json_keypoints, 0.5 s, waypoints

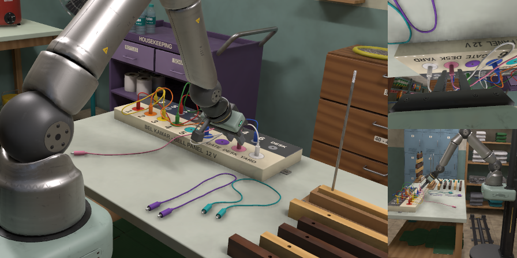R 658 46 75, 67 2 -74, -3 100 0, 25. Camera -323 -643 573, 70 60 -37, 67 -74 6
{"arm": {"points": [577.4, 44.2, 164.2, 658.5, 23.5, 75.3, 657.2, 69.0, 75.1]}}

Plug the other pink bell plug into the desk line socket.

{"arm": {"points": [525.1, 134.2, 271.7, 557.7, 105.2, 157.6, 564.9, 150.1, 157.3]}}
